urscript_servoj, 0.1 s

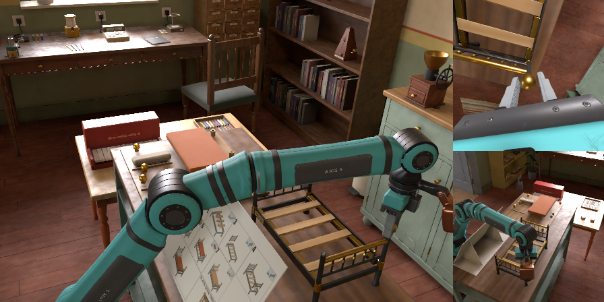R joints 26 30 53 0 97 46, 848 -391 194, 0 0 -100, 95 31 0, 36. Base. Camera 13 -867 889, 49 72 -49, 83 -55 3
servoj([0.4618, 0.5249, 0.9226, 0.0012, 1.6939, 0.7964])
rq_move(172)
set_base([0.000, 0.000, 0.0000])

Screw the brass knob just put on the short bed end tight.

servoj([0.4622, 0.5187, 0.9341, 0.0015, 1.6778, 0.2638])
